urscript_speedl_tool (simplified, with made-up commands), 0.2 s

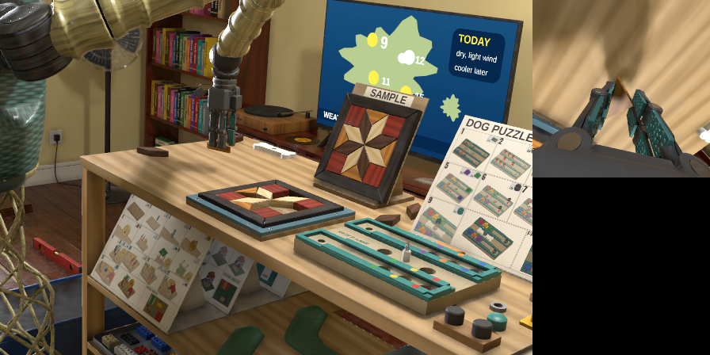R -89 494 2026, 0 100 0, 51 -1 86, 32. Base. Camera 1486, 2 28 96, 100 -7 0

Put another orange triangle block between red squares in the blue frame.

speedl(in_tool([-0.201, -0.136, 0.000, 0.00, 0.00, -0.72]), a=5)
rq_move(255)
set_base([0.000, 0.000, 0.00])
